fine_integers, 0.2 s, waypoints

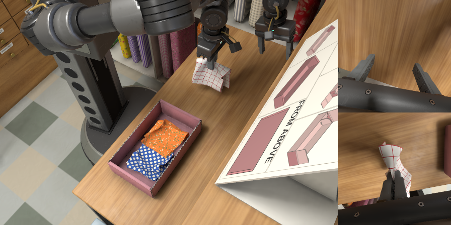R 454 -38 126, 0 0 -100, -22 -98 0, 3. L 630 92 112, 21 -4 -98, -95 22 -21, 80. Base. Camera 647 -710 887, -27 49 -83, 92 38 -8
45366,-3808,12559,31202,-3451,2,332,62951,9162,11156,-18700,23400,-2402,8025,0,0,0

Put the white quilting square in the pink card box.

45097,-4462,14559,31196,-3538,-8,88,62843,9163,11185,-18691,23380,-2412,8025,32,1,5
